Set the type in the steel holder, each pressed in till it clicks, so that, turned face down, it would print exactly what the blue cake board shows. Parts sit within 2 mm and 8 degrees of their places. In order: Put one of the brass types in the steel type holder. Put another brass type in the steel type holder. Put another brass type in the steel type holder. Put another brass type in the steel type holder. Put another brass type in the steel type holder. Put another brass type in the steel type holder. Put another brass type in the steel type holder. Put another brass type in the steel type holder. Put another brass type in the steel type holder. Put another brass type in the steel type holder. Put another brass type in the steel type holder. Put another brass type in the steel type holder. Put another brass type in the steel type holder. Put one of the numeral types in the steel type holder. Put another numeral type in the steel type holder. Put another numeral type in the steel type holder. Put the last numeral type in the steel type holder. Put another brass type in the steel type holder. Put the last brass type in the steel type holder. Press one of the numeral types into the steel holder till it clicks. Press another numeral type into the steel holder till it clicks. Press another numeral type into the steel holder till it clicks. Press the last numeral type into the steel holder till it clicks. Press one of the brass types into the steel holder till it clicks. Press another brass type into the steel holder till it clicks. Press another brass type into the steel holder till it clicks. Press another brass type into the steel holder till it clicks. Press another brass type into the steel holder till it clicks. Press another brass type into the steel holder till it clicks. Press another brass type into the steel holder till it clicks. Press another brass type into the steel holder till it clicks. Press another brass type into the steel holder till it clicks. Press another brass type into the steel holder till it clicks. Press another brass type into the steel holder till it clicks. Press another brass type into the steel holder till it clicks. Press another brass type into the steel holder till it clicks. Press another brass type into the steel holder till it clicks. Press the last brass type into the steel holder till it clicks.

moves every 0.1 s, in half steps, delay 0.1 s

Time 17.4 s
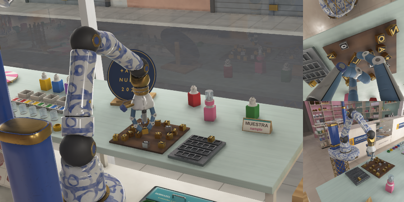C523 R480713692500600500497500600028t500528603i518507647m484507647e440606637

R587498489500602500500
R594500487500608500500
R594500487500610500500
R594500487500610500500
R594500487500610500500e529538542
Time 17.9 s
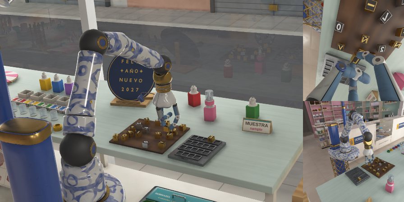C523 R503712689500600500580500560028t500528603i518507647m484507647e448613645

R591500487499610499500
R591502487499610499500
R587504489500602497500
R579504490501592499500
R556504491501568499500
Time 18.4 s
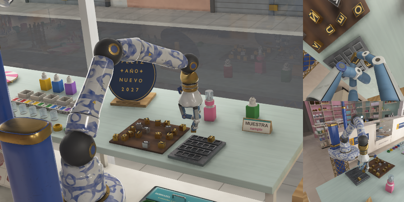C523 R527712686500600499595500468028t500528603i518507647m484507647e458625654

R535504494501544499500
R515502498500520500500
R506500500500506500500
hold
hold
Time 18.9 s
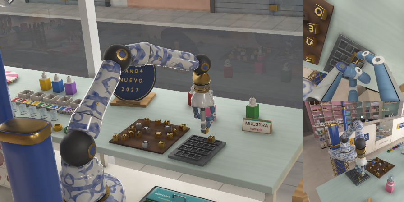C523 R533713685499600500582501443028t500528603i518507647m484507647e462629656

R499520499500500494500
R497538497499502489500
R497538497
R499526499
R501520499
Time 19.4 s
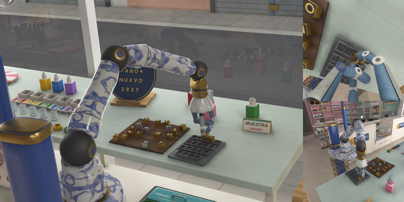C523 R533719684504600500581496442028t500528603i518507647m484507647e460629657

R500514500
hold
R500502500
hold
hold
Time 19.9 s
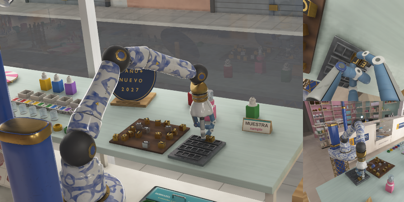C523 R533722684505600500581496442028t500528603i518507647m484507647e460630658

Ri506503500m493504500
Ri510506500m488507500
Ri513507500m489506499
Ri507505500m492505500
Ri499501500m500501500
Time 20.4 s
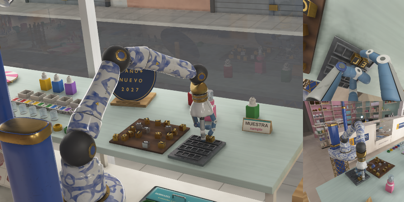C523 R533722684504600500582496442044t500528603i529513647m473514646e460630658

Ri495500500m504500501
Ri495499500
Ri497500499m503499500
hold
hold
R500486500
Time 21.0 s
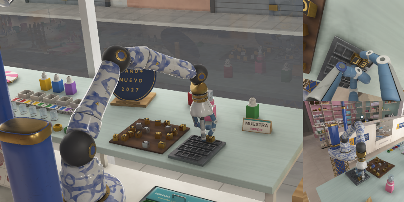C523 R533722684504600500582496442039t500528603i523513646m477513647e460630658

R500474500
R493470502
R482472505
R454478516500496500500e459480501
R425486524499492501500
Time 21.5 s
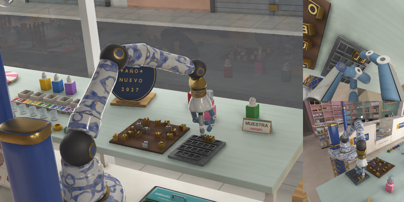C523 R531716685505600500582496442039t500528603i523513646m477513647e455626657

R397492535499492501500
R380496538500490503500
R374498540500490503500
R374500540499490504500
R375500542499488504500
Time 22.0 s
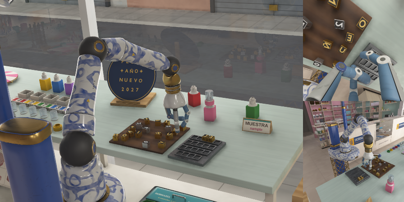C523 R502715695503600500586497450039t500528603i523513646m477513647e436618654

R376500540499488504500
R380504538499490504500e440492492
R394512535499492504500
R424516526500494503500
R451514516500496503500
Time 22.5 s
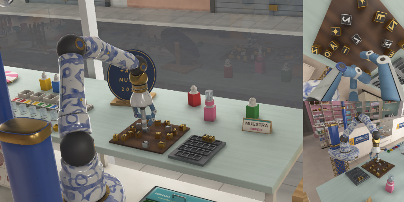C523 R472717705501600500591499458039t500528603i523513646m477513647e422616652

R478508507
R493502502
hold
hold
R503512500500502500500
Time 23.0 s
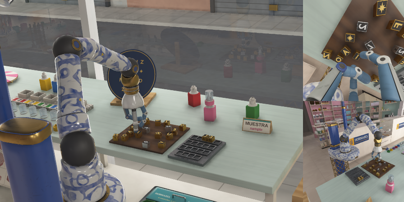C523 R467718706500600500591500459039t500528603i523513646m477513647e421616652

R503524503500504500500
R503526503
R500520500
R499512499
hold
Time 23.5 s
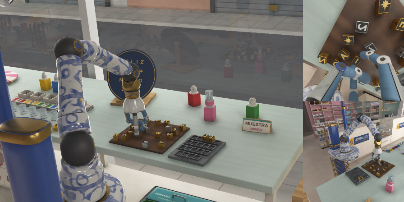C523 R467723706500600500591500458039t500528603i523513646m477513647e422618655

hold
hold
Ri492495500m508495500
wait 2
Ri494497500m505498500
Ri491497499m508498498
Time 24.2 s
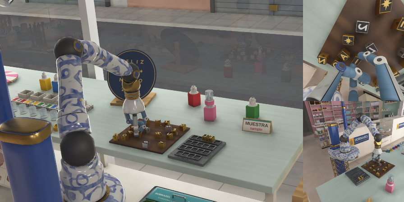C523 R467723706500600500591500458030t500528603i519509647m482509647e422618655

Ri488497498m511498497
Ri486497495m514497495
R500502500i484498493m516497494
Ri484499492m518497492
hold
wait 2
